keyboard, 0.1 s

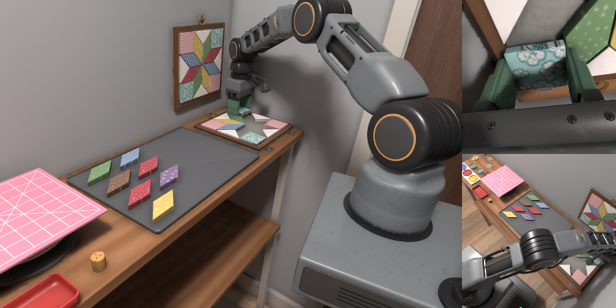R 55 378 1028, 1 100 -1, -56 0 -83, 56. Camera 409, 4 47 88, 100 -7 0

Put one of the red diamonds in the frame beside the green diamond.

> z4
